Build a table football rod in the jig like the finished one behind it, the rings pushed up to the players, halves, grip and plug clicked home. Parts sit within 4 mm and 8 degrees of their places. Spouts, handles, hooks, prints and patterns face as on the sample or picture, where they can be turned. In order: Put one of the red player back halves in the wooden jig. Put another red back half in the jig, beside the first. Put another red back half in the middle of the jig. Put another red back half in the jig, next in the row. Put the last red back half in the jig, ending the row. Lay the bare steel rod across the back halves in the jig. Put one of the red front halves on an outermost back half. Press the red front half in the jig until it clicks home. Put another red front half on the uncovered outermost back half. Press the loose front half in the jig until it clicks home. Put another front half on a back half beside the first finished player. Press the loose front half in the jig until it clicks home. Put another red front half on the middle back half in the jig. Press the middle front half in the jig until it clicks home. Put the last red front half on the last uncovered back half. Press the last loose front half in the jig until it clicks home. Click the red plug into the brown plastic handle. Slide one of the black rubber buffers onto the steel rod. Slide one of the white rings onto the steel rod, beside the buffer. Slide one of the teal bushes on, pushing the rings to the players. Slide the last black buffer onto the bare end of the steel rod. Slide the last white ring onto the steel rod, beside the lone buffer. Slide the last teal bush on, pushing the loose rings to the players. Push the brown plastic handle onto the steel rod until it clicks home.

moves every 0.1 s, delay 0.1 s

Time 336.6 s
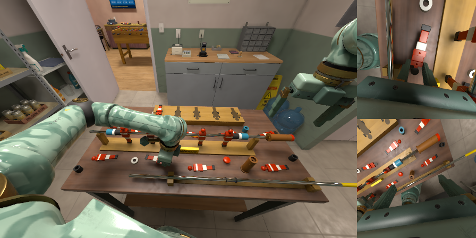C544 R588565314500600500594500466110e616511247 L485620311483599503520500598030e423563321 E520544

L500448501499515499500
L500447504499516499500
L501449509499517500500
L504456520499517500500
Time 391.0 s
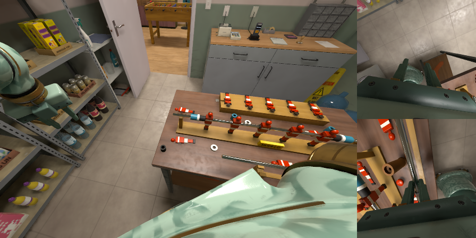C551 R648607270504598519480519404013e602585210 L405580311487598515574499567042e377552245 E477550

R502447506500497499500e524453491
R503453513499493498500e524458501
R506470522499487497500
R509487530498484496500
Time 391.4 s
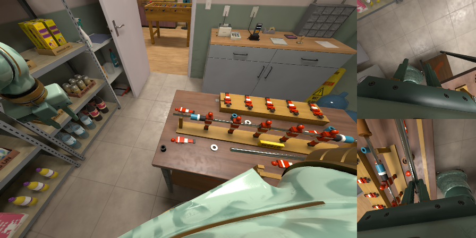C551 R649585274503598519488519403013e613564207 L405580311487598515574499567042e377552245 E477550

R510496534498483496500
R510499534499482496500
R509499534499482497500e515506535
R509499534498482497500
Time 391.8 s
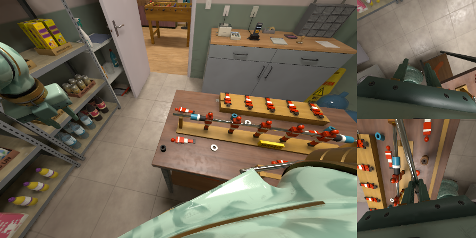C551 R653584288503598517516516403013e622561218 L405580311487598515574499567042e377552245 E477550

R510499534498482497500
R510500534499482497500
R509500534499483497500
R509499534499483496500e506503539
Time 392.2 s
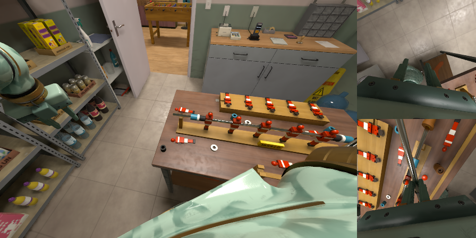C551 R657584303502599515543513411013e627562234 L405580311487598515574499567042e377552245 E477550

R509499534499482497500
R509499533499482497500
R507499531499482497500
R504499529499483497500
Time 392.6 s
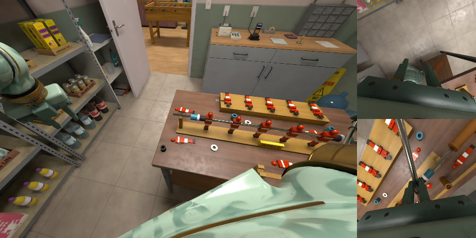C551 R661584318503599514567508426013e629562251 L405580311487598515574499567042e377552245 E477550

R501499526498483497500e501491525
R498499524498482497500e500491521
R496500522499482498500e499494520
R494500521499482498500e499493517
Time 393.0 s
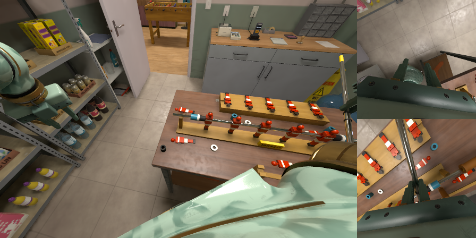C551 R661584329503599511585503448013e630559262 L405580311487598515574499567042e377552245 E477550

R492499519499482498500e499493514
R490498518499482498500e498495514
R489499516499483499500
R488499515499483499500
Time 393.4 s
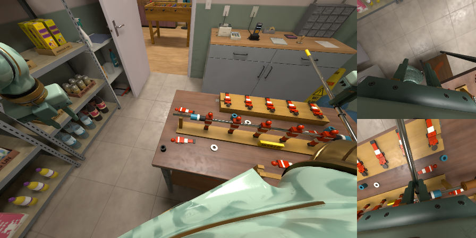C551 R657584338503599510596500474013e629556269 L405580311487598515574499567042e377552245 E477550

R487499514498482498500
R486499514498482498500
R485498514499482499500
R485498513499482499500
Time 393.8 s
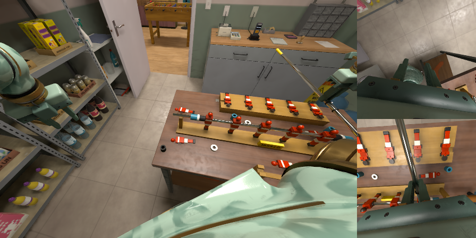C551 R652584344503600508600497501013e628554274 L405580311487598515574499567042e377552245 E477550

R485498512499482499500
R485499512499483499500
R485499513499482499500
R485499513498482500500
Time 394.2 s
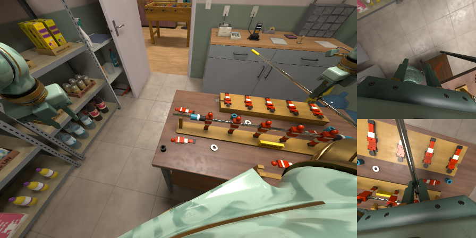C551 R645584350502600507596496529013e628551278 L405580311487598515574499567042e377552245 E477550

R485499513498482500500
R485498513499482499500
R485498512499482499500
R485498512499483499500
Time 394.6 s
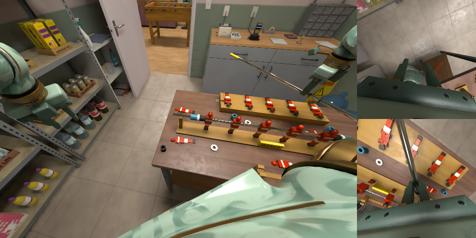C551 R639584356502600505583496556013e627546283 L405580311487598515574499567042e377552245 E477550

R485499513499483500500
R485499513499482500500
R485498513499482499500
R485498512499482499500
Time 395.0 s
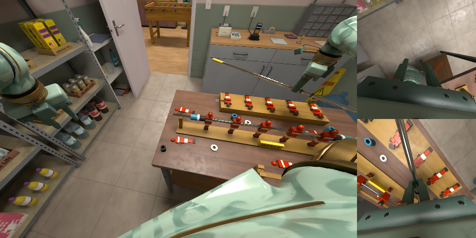C551 R632585362501600503564497577013e625540287 L405580311487598515574499567042e377552245 E477550

R485499512499482500500
R486500513499483500500
R486503513499483500500
R486509512499483500500
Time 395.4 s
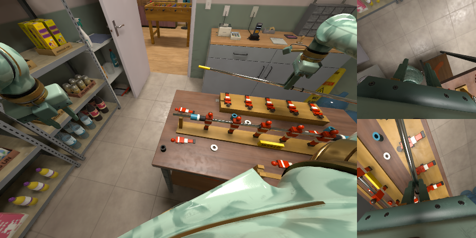C551 R626585367500600502540498591013e621533293 L405580311487598515574499567042e377552245 E477550

R487523510499485499500
R491536508499489499500
R496544504500494500500
R499544501
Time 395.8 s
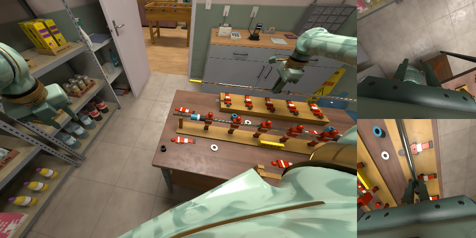C551 R621597372500600500520500598013e617530300 L405580311487598515574499567042e377552245 E477550

R501536498500501499500
R501523499
R501511499
hold
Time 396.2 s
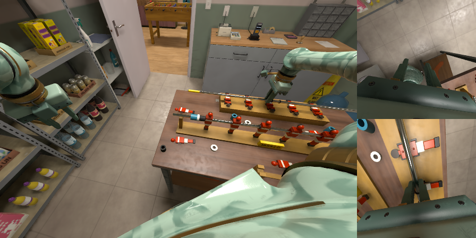C551 R621611372500600500520500598013e614533303 L405580311487598515574499567042e377552245 E477550

R500499499
hold
hold
R498504499
R497508498501499500500e498498502 Le500501500
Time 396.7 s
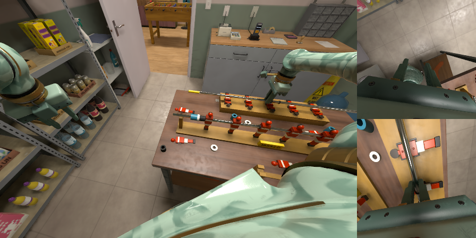C551 R621612372500600500521500598013e614533303 L405580311487598515574499567042e377552245 E477550

R498509498
R499507499500499499500
R500505499
R500502500
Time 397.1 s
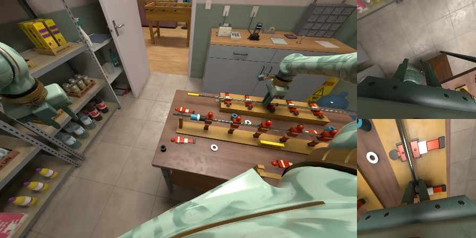C551 R620616371501600500519500598013e613533304 L405580311487598515574499567042e377552245 E477550

R500500500
hold
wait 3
R500500499
R500501499
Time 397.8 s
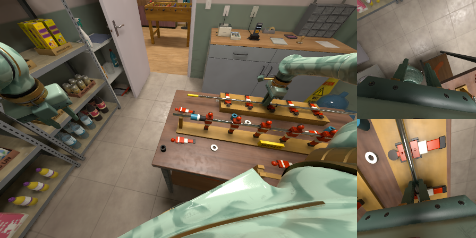C551 R620617371501600500519499598013e613533305 L405580311487598515574499567042e377552245 E477550

R500503499
R500504499
R500503500
R500503500501499500519
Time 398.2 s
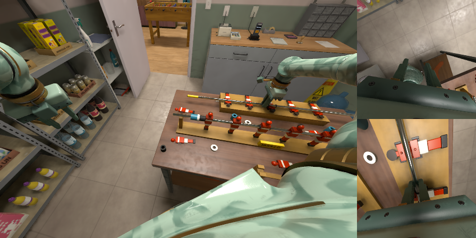C551 R620618371501600500519500598013e612533305 L405580311487598515574499567042e377552245 E477550

hold
hold
hold
hold
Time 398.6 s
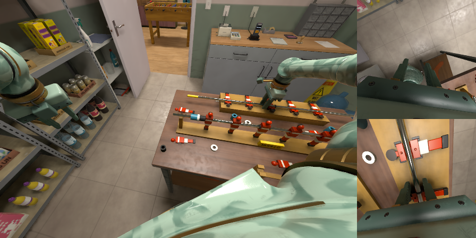C551 R620619371501600501518499598032e613534305 L405580311487598515574499567042e377552245 E477550

hold
R500491499
R501482499
R506474494500499500500
R513472486499498500511
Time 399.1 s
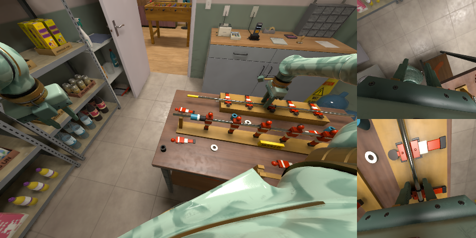C551 R620617371501600501518499598032e614533304 L405580311487598515574499567042e377552245 E477550

R525482476499497500500
R534494468500496500500
R537502464500496500500
R536504464500496500500
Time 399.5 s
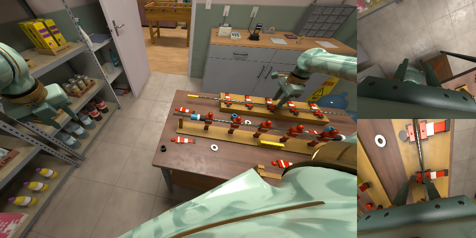C551 R630608362501600501514499599043e623538291 L405580311487598515574499567042e377552245 E477550

R537505463499496500500
R538505463499496500500
R539505462499496500500
R539506463499496499500
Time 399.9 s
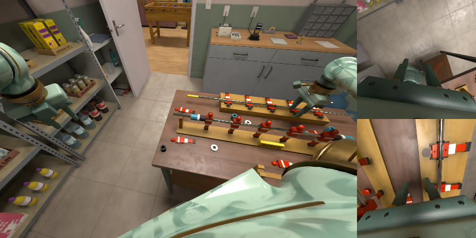C551 R646609347500600501508499600043e628556276 L405580311487598515574499567042e377552245 E477550

R535510466499496499500
R530514470500496500500
R521516480500497500500
R511515489
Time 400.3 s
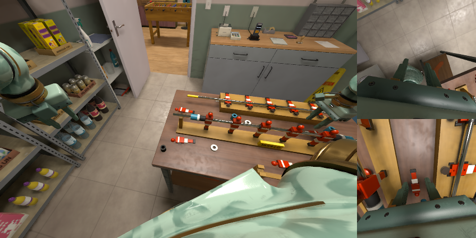C551 R659613334500600501503499600043e628563268 L405580311487598515574499567042e377552245 E477550

R504509496499499499500
hold
hold
hold
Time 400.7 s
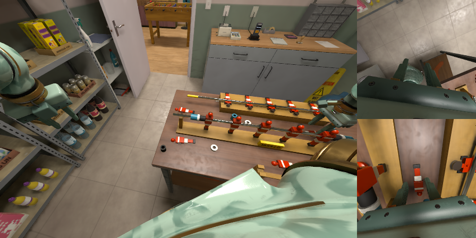C551 R663618330500600501500499600043e627565267 L405580311487598515574499567042e377552245 E477550

hold
R501503500500502500500
R501508501500505499500
R500514502500508499500
R500519502500509499500
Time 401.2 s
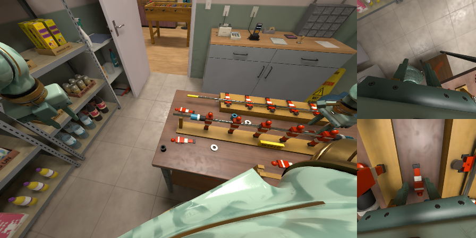C551 R663619330500600500503500600043e627565267 L405580311487598515574499567042e377552245 E477550

R500520501500507500500
R500517500
R500512500
R500507500
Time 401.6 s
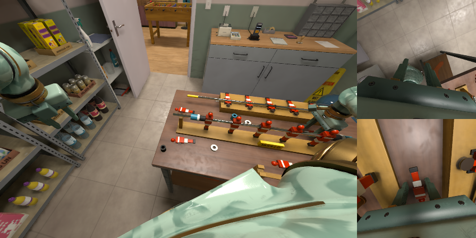C551 R663628331501600500513500599043e626567269 L405580311487598515574499567042e377552245 E477550

R500503500
hold
hold
R500500499500500499471
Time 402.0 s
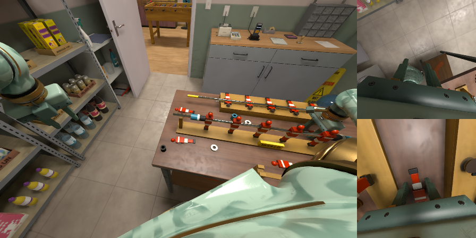C551 R663630331501600500513500599043e625568269 L405580311487598515574499567042e377552245 E477550

hold
R500499500
hold
hold
hold
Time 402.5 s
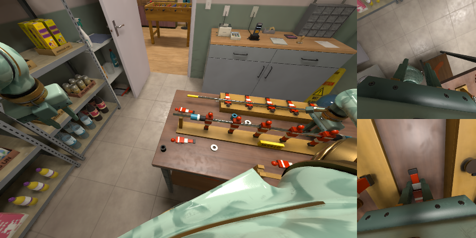C551 R663630331502600500513500599023e625568269 L405580311487598515574499567042e377552245 E477550

R500490500500501500500
R500479500500503500500
R497470501500509500500
R494467503500515500500e506485497
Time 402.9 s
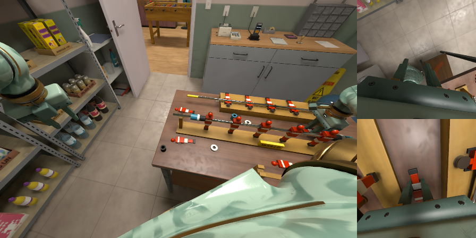C551 R663624331502600500517499599023e626567268 L405580311487598515574499567042e377552245 E477550

R489469507500517501500e505484499
R483474512500519501500
R476482517500519500500
R470487522500519500500
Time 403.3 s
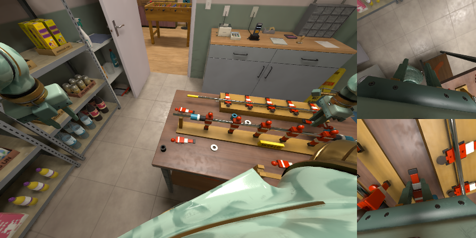C551 R658612336502600500542499591023e628561268 L405580311487598515574499567042e377552245 E477550

R466493525500519501500
R463496526500519501500
R462498527500520501500
R462498528500520500500
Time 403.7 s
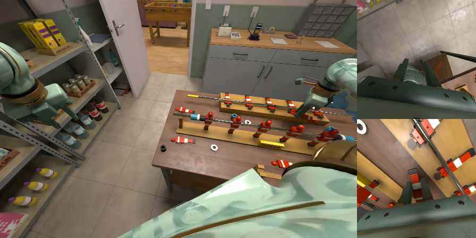C551 R643609346502600499566499575023e628555274 L405580311487598515574499567042e377552245 E477550

R461498528501519500500
R461498528501519501500
R462498527500520501500
R463497528500520500500
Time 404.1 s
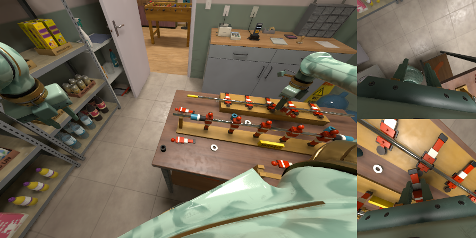C551 R626609358501600499585499553023e626544286 L405580311487598515574499567042e377552245 E477550

R462498529501519500500e478471535
R463498528501519501500
R462498528501519501500
R462497529501519500500
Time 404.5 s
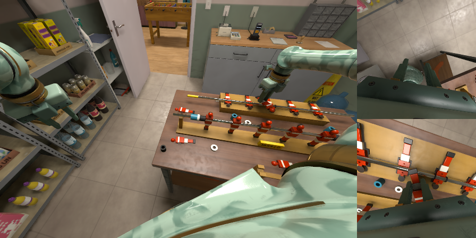C551 R610608371501600498596500526023e616531301 L405580311487598515574499567042e377552245 E477550

R463498528501519500500
R464499527501519500500
R467501524500518500500
R471504521500517500500
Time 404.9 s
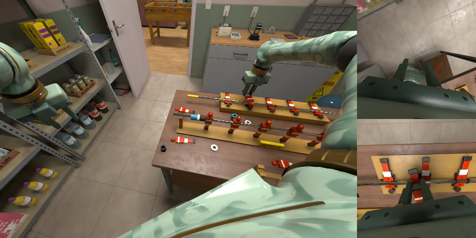C551 R594608383501600499600499498023e601526314 L405580311487598515574499567042e377552245 E477550

R480506514501513500500
R490507508501509500500
R497504503
hold
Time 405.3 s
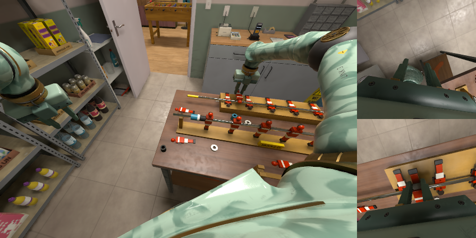C551 R586611388501600499598499480023e591529321 L405580311487598515574499567042e377552245 E477550

hold
hold
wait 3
R501500498
hold
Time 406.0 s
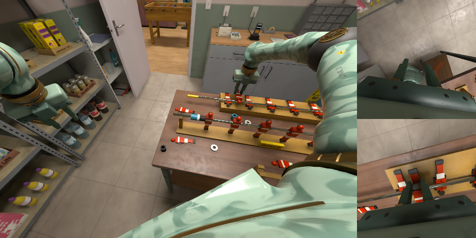C551 R586611388501600499598499481023e591529321 L405580311487598515574499567042e377552245 E477550

hold
hold
R493501501
R485502503
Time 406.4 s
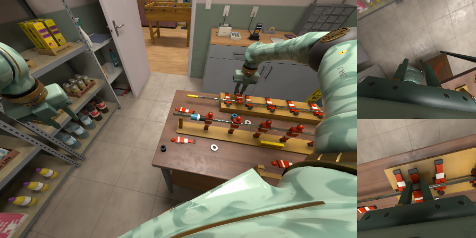C551 R586611388501600499598499481023e591529321 L405580311487598515574499567042e377552245 E477550

R478504504501501501500e484495507
R476504504e481494508
R481504503e484497506
R487504501e487498505
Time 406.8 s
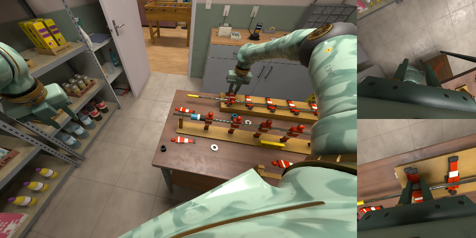C551 R577613390500600500598500480023e585527324 L405580311487598515574499567042e377552245 E477550

R494504500e490498503
R498503501e494500502
Re496499500
hold
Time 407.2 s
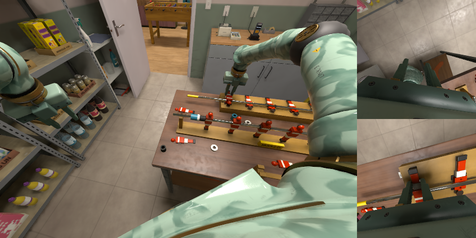C551 R574614390500600500598500480023e581527325 L405580311487598515574499567042e377552245 E477550

hold
hold
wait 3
R499500499
R498501499
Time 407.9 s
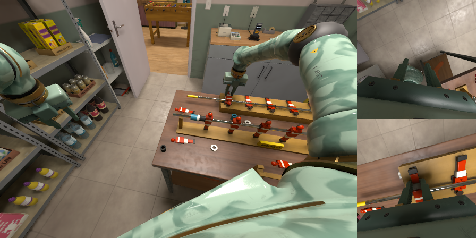C551 R574615390500600500598500480023e580527326 L405580311487598515574499567042e377553245 E477550

R498503499501500500500
R500503499e497498501
R501503499
R500502499500500500512
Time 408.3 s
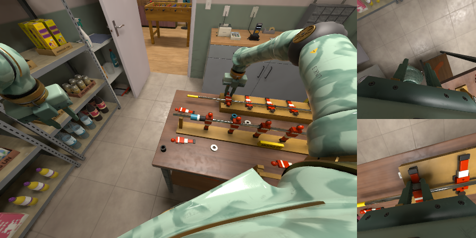C551 R574616390500600500598500480023e579527326 L405580311487598515574499567042e377553245 E477550

hold
hold
hold
hold
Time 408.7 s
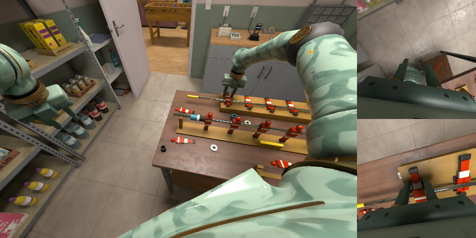C551 R574617390500600500598500480035e579528326 L404581311487598515574499567042e377553245 E477550

hold
hold
R500494501
R500488499e508495497
R499487493e514491494
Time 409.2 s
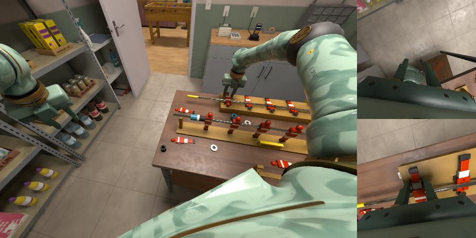C551 R574617390500600500598500480035e579527326 L404581311487598515574499567042e377553245 E477550

R497492486500500501473e518489491
R496495480e519487490
R496500477e518490490
R497503485e511496494
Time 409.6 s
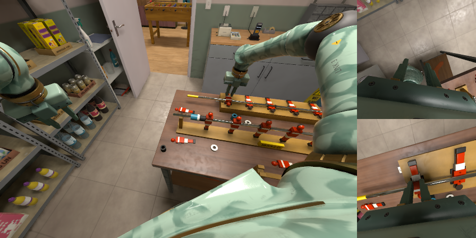C551 R573612385499600501598501480005e586522322 L405580311487598515574499567042e377552245 E477550

R499506495e503502499
R500508500e499507503
R500508500
R500510499
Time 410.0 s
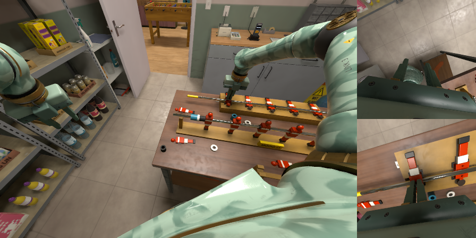C551 R572615381499600501598501480005e589522321 L405580311487598515574499567042e377553245 E477550

R501516499
R501519499499500500500
R501522499
R501523499
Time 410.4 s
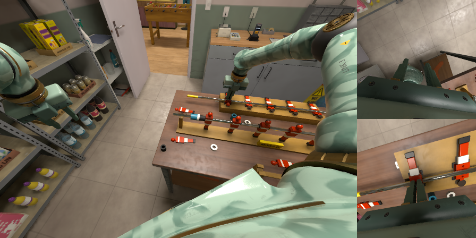C551 R572615383499600502598501480005e588523323 L405580312487598516574499567042e377553247 E477550

hold
R501503503500500500500
hold
hold
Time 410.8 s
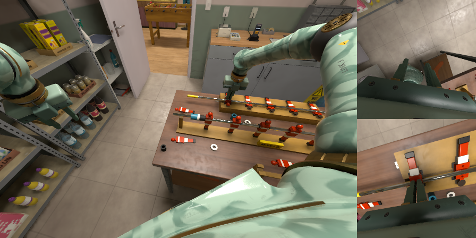C551 R573615382500600501598500480005e588522322 L405580311487598515574499567042e377553246 E477550

hold
hold
R501502500
hold
